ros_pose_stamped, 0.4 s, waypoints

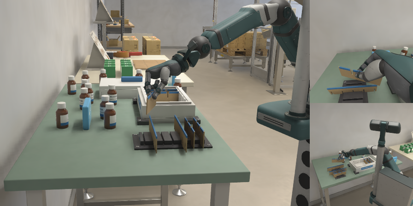R -15 741 140, -54 46 -71, 64 77 2, 0, tips 15 40 124, 16 53 126, 7 45 64. Base. Camera -971 1184 393, 87 -41 -26, -42 -91 2
pose: {position: {x: -0.0145, y: 0.7409, z: 0.1398}, orientation: {x: -0.310, y: -0.870, z: -0.138, w: 0.357}}
gripper: {position: 0.0000}
thumb: {thumb_x: 0.0153, thumb_y: 0.0400, thumb_z: 0.1244}
index: {index_x: 0.0163, index_y: 0.0535, index_z: 0.1258}
middle: {middle_x: 0.0067, middle_y: 0.0446, middle_z: 0.0644}
base: {forward: 0.0000, left: 0.0000, turn_left: 0.000}

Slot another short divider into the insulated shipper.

pose: {position: {x: -0.0148, y: 0.7412, z: 0.1394}, orientation: {x: -0.310, y: -0.870, z: -0.137, w: 0.357}}
thumb: {thumb_x: 0.0155, thumb_y: 0.0471, thumb_z: 0.1220}
index: {index_x: 0.0175, index_y: 0.0464, index_z: 0.1234}
middle: {middle_x: 0.0067, middle_y: 0.0446, middle_z: 0.0643}
base: {forward: -0.1141, left: 0.0130, turn_left: -0.238}
